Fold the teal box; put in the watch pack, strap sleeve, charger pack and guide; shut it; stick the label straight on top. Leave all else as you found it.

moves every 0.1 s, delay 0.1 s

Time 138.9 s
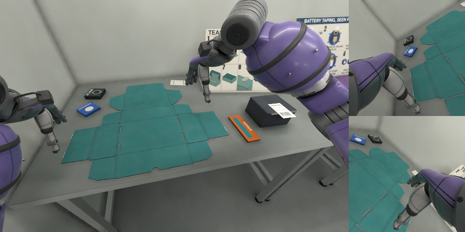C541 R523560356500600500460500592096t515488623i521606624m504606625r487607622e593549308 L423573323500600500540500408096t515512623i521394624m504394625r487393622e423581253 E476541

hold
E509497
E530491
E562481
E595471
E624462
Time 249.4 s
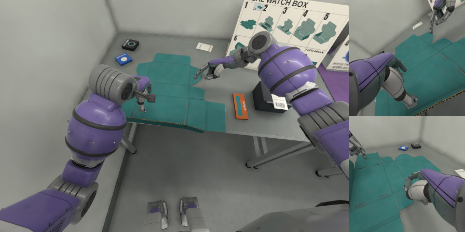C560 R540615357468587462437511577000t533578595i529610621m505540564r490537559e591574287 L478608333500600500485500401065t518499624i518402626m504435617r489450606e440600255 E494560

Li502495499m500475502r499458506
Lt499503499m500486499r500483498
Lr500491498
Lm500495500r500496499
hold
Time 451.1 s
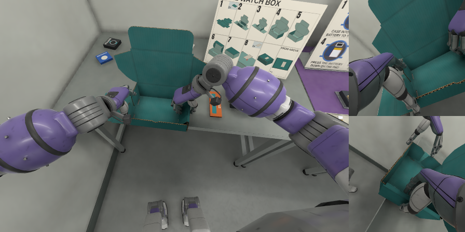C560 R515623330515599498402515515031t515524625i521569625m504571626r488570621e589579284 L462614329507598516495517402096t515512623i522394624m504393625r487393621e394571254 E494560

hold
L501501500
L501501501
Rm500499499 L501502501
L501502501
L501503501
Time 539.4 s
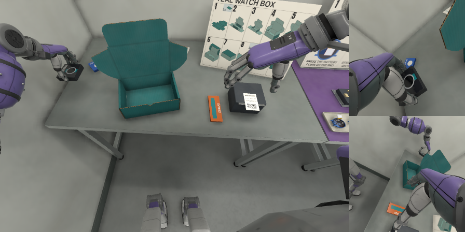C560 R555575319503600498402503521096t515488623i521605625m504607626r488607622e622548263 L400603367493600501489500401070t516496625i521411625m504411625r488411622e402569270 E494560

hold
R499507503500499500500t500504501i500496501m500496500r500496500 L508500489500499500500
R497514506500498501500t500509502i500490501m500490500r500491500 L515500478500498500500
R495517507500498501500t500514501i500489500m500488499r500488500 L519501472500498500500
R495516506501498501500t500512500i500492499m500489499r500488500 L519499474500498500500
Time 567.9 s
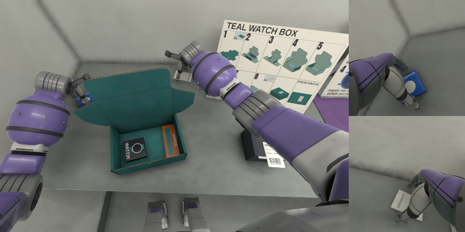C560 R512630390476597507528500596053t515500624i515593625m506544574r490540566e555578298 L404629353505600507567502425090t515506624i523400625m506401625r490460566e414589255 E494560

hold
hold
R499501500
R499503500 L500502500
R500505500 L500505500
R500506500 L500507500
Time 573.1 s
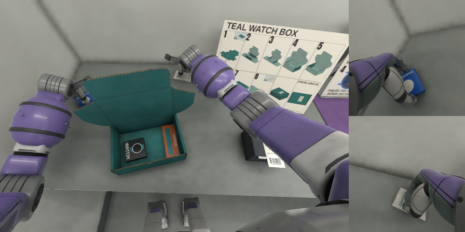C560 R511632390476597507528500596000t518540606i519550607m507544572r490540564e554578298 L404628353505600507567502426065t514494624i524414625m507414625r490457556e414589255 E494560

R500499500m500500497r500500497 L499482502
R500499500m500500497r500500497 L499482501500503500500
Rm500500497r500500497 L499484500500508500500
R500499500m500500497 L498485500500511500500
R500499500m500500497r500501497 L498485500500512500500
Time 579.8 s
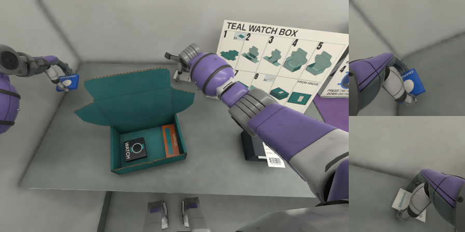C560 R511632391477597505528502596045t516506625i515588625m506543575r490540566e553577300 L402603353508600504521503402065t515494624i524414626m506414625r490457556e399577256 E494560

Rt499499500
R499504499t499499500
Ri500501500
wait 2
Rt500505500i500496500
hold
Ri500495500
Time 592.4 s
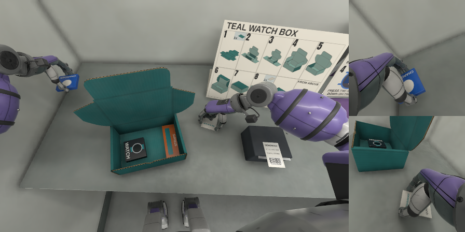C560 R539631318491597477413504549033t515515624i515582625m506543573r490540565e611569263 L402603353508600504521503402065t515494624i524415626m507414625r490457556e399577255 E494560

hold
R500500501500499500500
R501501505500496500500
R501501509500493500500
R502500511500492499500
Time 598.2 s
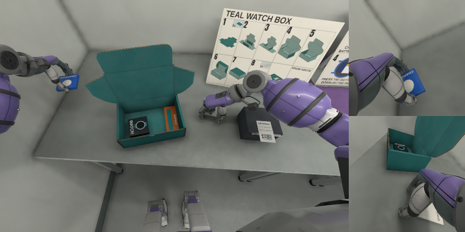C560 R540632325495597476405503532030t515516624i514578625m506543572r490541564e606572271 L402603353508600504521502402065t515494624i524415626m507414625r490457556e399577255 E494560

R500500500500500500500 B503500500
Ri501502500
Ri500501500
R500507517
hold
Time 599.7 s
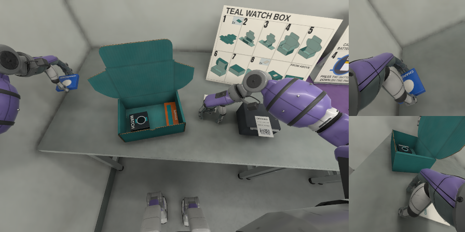C560 R540631325495597476405503532031t515515624i515579625m506543574r490541566e606572271 L402603353508600504521502402065t515494624i524415626m506414625r490457556e399576255 E494560

R500493499t500501500i500499500
R500488502t500507500i500493500
R502490510502499500500t500511500i500488500
R504497518504498499500t500504500i500496500m500500499r500500499 L500500500
R505500523505497499500i500499500m500501500
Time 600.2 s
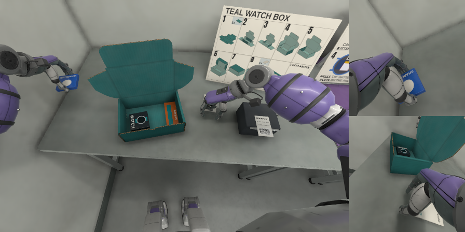C560 R541628328496598478405502531020t515522624i515571625m506543574r490541566e606571272 L402603353508600504521503402065t515494624i524415626m506414625r490457556e399577255 E494560

R504499525506497499500t500502500i500497500
R504499524506497499500m500500501
R504499523505497499500r500500501
R505499523505497499500
R505499524506497499500t500504499i500496499m500500497r500500498
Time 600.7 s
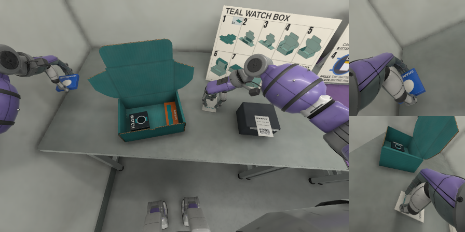C560 R543627341498599488403501525016t515524624i515568625m506543575r490540566e602571278 L402602353508600504521503402065t515494624i524415626m506414625r490457556e399577256 E494560

R504500525506497499500t500499500i500499500m500500499r500499500
R504499524506498499500t500503499i500496499m500500499r500500499
R504499523506498499500m500500498r500500498
R504499524505497499500t500500501i500501500m500500501r500500501
R503504523503498499500t500501500i500499500r500500501
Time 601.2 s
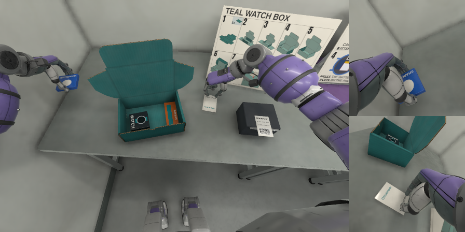C560 R546627356500600499402501520012t515527624i515564624m507543572r490540564e595571286 L402602353507600504521503402065t515494624i524415626m506414625r490457556e399577256 E494560

R502508521t500502500i500499500m500500499r500500499
R501511513t500500501i500502500m500500501r500500501
R500511505t500499501i500503501r500500501
hold
hold
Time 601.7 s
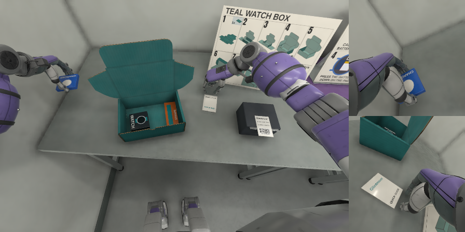C560 R547631362501600499402501519014t515527625i515567625m507543574r490540566e589572291 L402603353508600504521502402065t515494624i524415626m506414625r490457556e399577255 E494560

R501500500
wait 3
R500502500
R500505500
R500507500
Ri499501500
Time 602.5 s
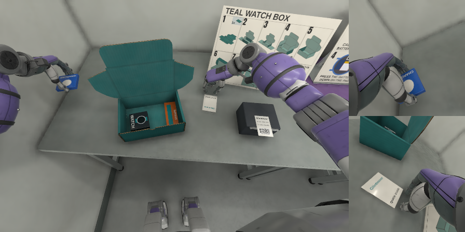C560 R547632362501600500402501519013t515526625i516566625m507543574r490540566e589572291 L402602353508600504521503402065t515494624i524415626m506414625r490457556e399577256 E494560

R501506499
R501505499t500500499
hold
R501504500i499502500
hold
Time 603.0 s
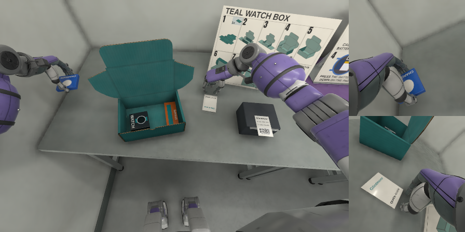C560 R547632362500600500402500519013t515526624i515566625m507543574r490540566e589572291 L402603353508600504521503402065t515494624i524415626m506414625r490457556e399577256 E494560

hold
Rt500500501
hold
Rt500503500i500498500m500500498r500500498
R501504497t501504499i501497500m500500497r500500497
R500504493500500499500
R499504489t500502500m500500497r500500497
R499504487t500497501i500503501m499500502r500500502
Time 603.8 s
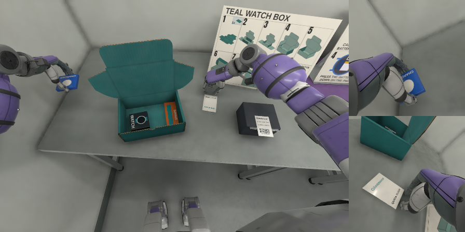C560 R546632360501600500402501520009t516530623i515564625m507543571r490540563e590572289 L402603353508600504521502402065t515494624i524415626m506414625r490457556e399577255 E494560

R499504486r500500503
R500500503500500500500t500496500i499505501m500500502
Rt500498500i499505501m500500502
hold
Ri500502500
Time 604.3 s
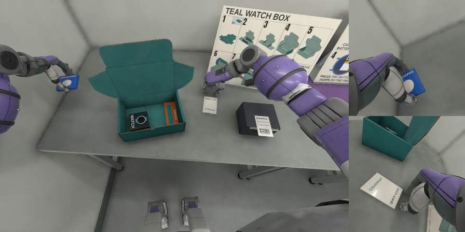C560 R546632359501600501402501520014t515526624i515568626m506543574r490540566e591572288 L402602353508600504521503402065t515494624i524415626m506414625r490457556e399577255 E494560

hold
R500501499
R500502497499499499500
R501502494i499500500
R500502493499499499500
R500502492
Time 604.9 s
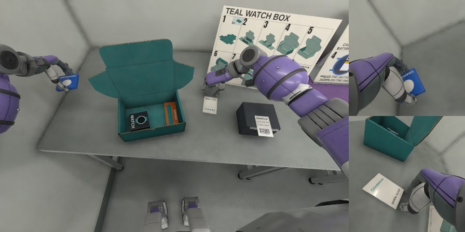C560 R546632358502600500402502519015t515526624i515568625m506543575r490540566e592572288 L402602353508600504521503402065t515494624i524415626m506414625r490457556e399577256 E494560

R499503491
R499503490
R498502487i500499501
R499502486499499499500
R498502486
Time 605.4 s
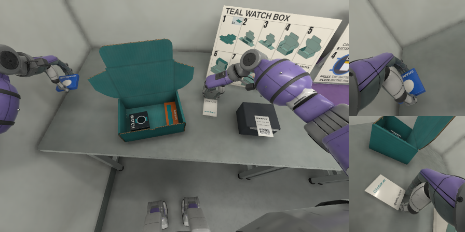C560 R545632353502600500402502519014t515526624i515568626m506543574r490540566e594573285 L402603353508600504521502402065t515494624i524415626m506414625r490457556e399577255 E494560

R498503485
R498503485500499500500i501500500
R498503485499498500500
R499502485i501500499
R498502485
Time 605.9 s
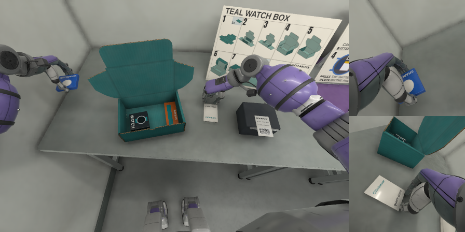C560 R544631346502600500401502517014t515526624i515567626m506543574r490540566e598573280 L402603353508600504521502402065t515494624i524415626m506414625r490457556e399577256 E494560

R498502486500499500500
R498502486500498500500
R498502486
R498502486i499501500
R498502485499499500500
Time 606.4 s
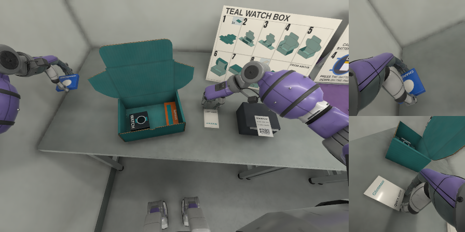C560 R543632338502600500401502515014t514526624i516566625m506543575r490540566e602573275 L402603353508600504521503402065t515494624i524415626m506414625r490457556e399577255 E494560

R498502485
R498502486500499500500i500502501
R499502486500499500500t502500500
R499502486
R499502486499499500500
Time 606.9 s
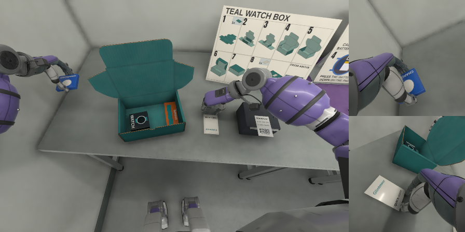C560 R542632332502600500401502513014t515526624i515568625m506543575r490540566e605573272 L402603353508600504521503402065t515494624i524415626m506414625r490457556e399577255 E494560

R499502486
R499502485
R499502485500499499500
R499502486
R499502486499499500500
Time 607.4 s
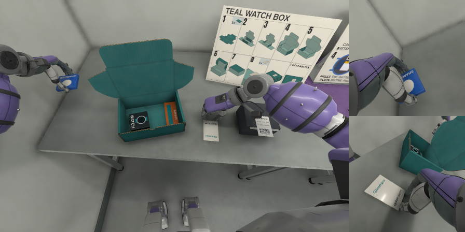C560 R541632325502600500401502512014t516526624i515568626m506543575r490540566e608572268 L402603353508600504521503402065t515494624i524415626m506414625r490457556e399577255 E494560

R499502486499499500500t499500500i499500500
R499502486i499500500
R499502486500499500500i500500501
R499502486i501500500
R499502486499499499500
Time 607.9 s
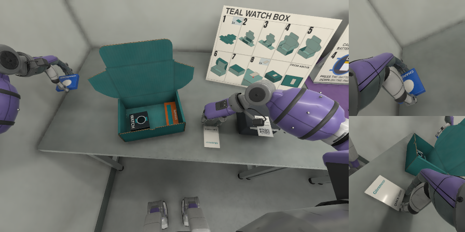C560 R540631318502600500401502511014t515526624i515568626m506543574r490540566e611570263 L402603353508600504521503402065t515494624i524415626m506414625r490457556e399577255 E494560

R499502486499498499500
R500502486
R499502486
R499502487
R500502492i499500500
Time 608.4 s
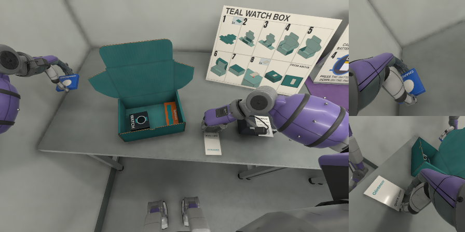C560 R539632311502600500400502509014t514526624i515567625m506543575r490540566e613568260 L402603353508600504521503402065t515494624i524415626m506414625r490457556e399577255 E494560

R500502496
Rt501500500
Rt501500501
R500502498i500501501
R500502495
R500502491t502500500
R500502489i500501500
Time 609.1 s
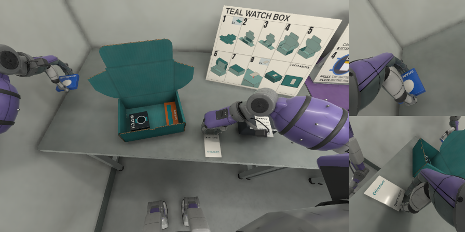C560 R539632310502600500400502509014t514526625i515567626m506543574r490540566e614568260 L402603353508600504521503402065t515494624i524415626m506414625r490457556e399576255 E494560

R500502488
R500502489
R500502490
R500502490
R500502491
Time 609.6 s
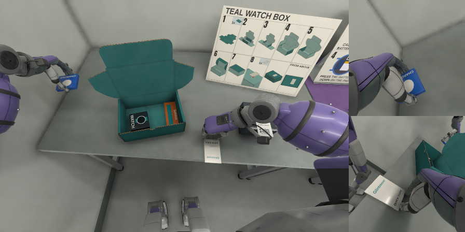C560 R539632304502600500400502509014t516527625i515567626m506543575r490540566e616566257 L402603353508600504521503402065t515494624i524415626m506414625r490457556e399577255 E494560

R500502492
R500502492500501500500
R500502491t500499499i501501500
R500502491
R500501493
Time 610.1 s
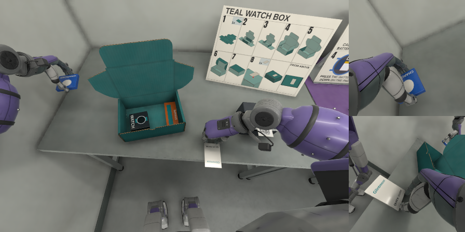C560 R539632300502600500401502510014t515526624i515567625m506543575r490540566e617564255 L402603353508600504521503402065t515494624i524415626m506414625r490457556e399577255 E494560

R501501494
Rt500503500i500497499m500500499r500500499
Ri500496499m500500497r500500497
hold
Rt500502500m500500497r500500497
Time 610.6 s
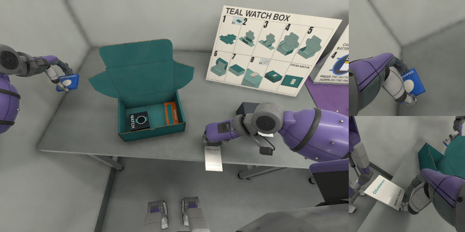C560 R539632298502600500401502510011t515528624i516565625m506543573r490540564e618564254 L402603353508600504521503402065t515494624i524415626m506414625r490457556e399577255 E494560

R500499500i500498500m500500497r500501498
R500497501t500502500m500500497r500501498
R500493502
R500482501t500497501i499504501m500500502r500499504
R500501500m500500502r500499505
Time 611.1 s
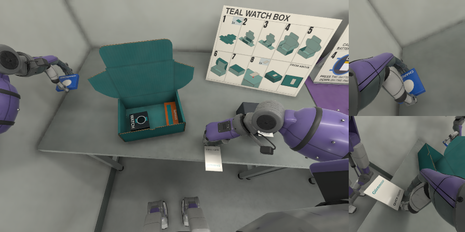C560 R539630298502600500401502510008t515530624i516563625m506543569r490541561e618563254 L402602353508600504521503402065t515494624i524415626m506414625r490457556e399577255 E494560

Rm500500502
Rm500500502
Rm500500502
Rm500500502
Rm500500502
B493500501
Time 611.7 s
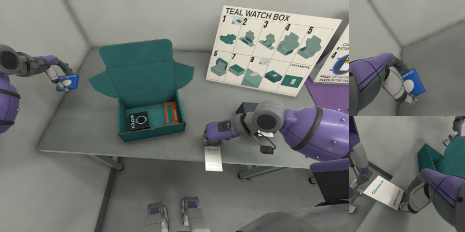C560 R539630298502600500401502510014t515526625i515567626m506543573r490540566e618563254 L402602353508600504521503402065t515494624i524415626m506414625r490457556e399576255 E494560

B478500504
B463500508
B454500510
B455500509
B465500507
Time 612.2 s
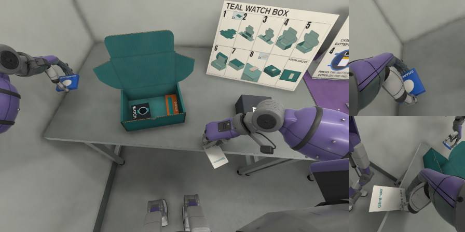C560 R539631298502600500400502510014t515526625i515567626m506543574r490540566e618563255 L402603353508600504521502402065t515494624i524415626m506414625r490457556e399576256 E494560

B482499504
hold
hold
hold
hold
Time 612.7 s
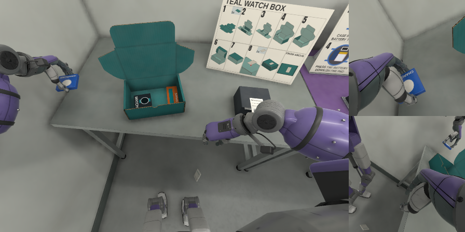C560 R539631298502600500401502510014t515526625i515567626m506543574r490540566e618563254 L401603353508600504521503402065t515494624i524415626m506414625r490457556e399576255 E494560

hold
hold
hold
R508499495500505500500 L509500495
R516499490500511500500 L518500489500501500500
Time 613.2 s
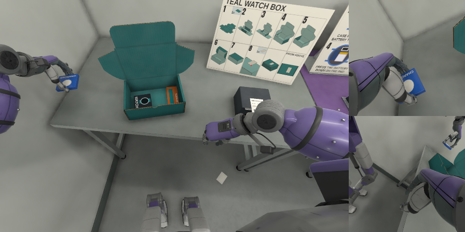C560 R539631298502600500401502510014t515526625i515567626m506543574r490540566e618563254 L402603353508600504521502402065t515494624i524415626m506414625r490457556e399577255 E494560

R519499487500513501500 L522500487
R519499487500513501500 L522500487500501500500
R519498488500512501500 L521500487
R519498488500513501500 L521501487
R520499488501513500500 L521501487499501500500
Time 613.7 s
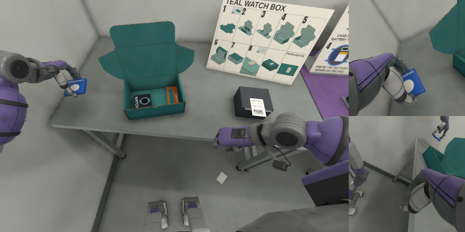C560 R548630292501600499405501531014t515526625i515567626m506543574r490540566e625548249 L412603346507600504520503402065t515494624i524415626m506414625r490457556e400579250 E494560

R519499487501513500500 L522500486
R517499488500512501500 L520499488500501500500
R514499489500510501500 L519500490500501499500
R514502490500510500500 L520500492
R513507492501511499500 L522499496500501500500
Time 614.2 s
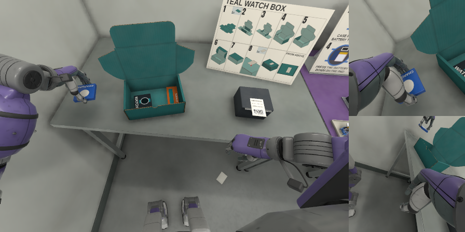C560 R558629285500600500415500553014t515526625i515567626m506543574r490540566e628528251 L424603339508600504518502402065t515494624i524415626m506414625r490457556e402583247 E494560

R513511493501511498500 L524499500
R512512493502511498500 L525499502499501500500
R512512494502512498500 L525499502
R511512494502512498500 L524499502500501500500
R511513493502511498500 L525499502500502500500
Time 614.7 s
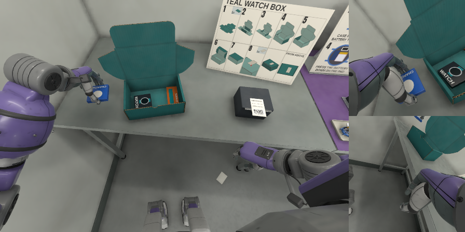C560 R565635281504600503428501570014t515526625i515567626m506543574r490540566e628530249 L437602339508600503517502401065t515494624i524415626m506414625r490457556e408586252 E494560

R512512493502511498500 L524499502
R512512494502511498500 L524500501500501500500
R512512495501511498500 L524500501
R511512494501511498500 L523500502
R511512493502511497500 L521503505
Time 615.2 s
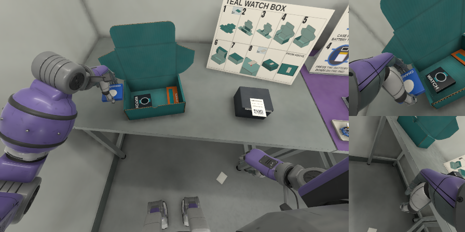C560 R572642278507600504444501583014t515526625i515567626m506543574r490540566e628535247 L450602340508600503515502401065t515494624i524415626m506414625r490457556e415589257 E494560

R512512493502511497500 L521504507
R512512494502511498500 L520504506
R509517496501511498500 L521504506
R504524498501509498500 L521504507
R502528501501506497500 L521504507
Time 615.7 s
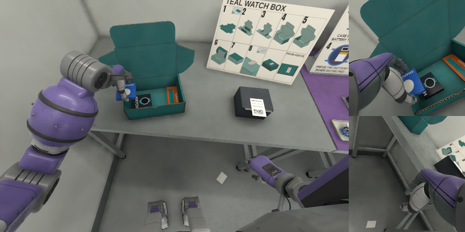C560 R577648275512599505461500592014t515526625i515567626m506543574r490540566e627541244 L460604342508600503515502401065t515494624i524415626m506414625r490457556e421591261 E494560

R501529502501505497500 L520503506
R501530503500506497500 L517506505
R501530502500506498500e489529495 L508513504
R501529503501506498500 L502518503
R500529503501506497500 L500519503
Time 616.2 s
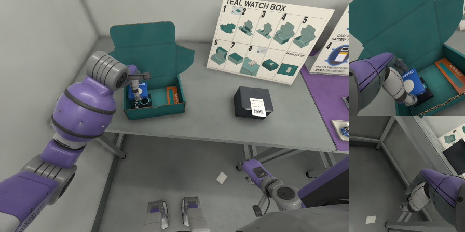C560 R578666276517598504473501596014t515526625i515567626m506543574r490540566e621560239 L469609345508600503515502401065t515494624i524415626m506414625r490457556e428593264 E494560

R501528503501506497500 L501518504
R502528503500506498500 L501519503
R501528503500506498500 L501517503
R500529501501506498500 L501515502
R500530501501506497500 L500514501
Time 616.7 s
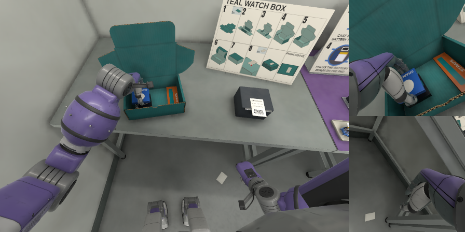C560 R579681277522597503484501599014t515526625i515567626m506543574r490540566e613574236 L470618347508600503515502401065t515494624i524415626m506414625r490457556e429594261 E494560

R501530502501506497500e479524500 L500514500
R501522503500505498500 L500511500
L500506500
R500502499
R501500499
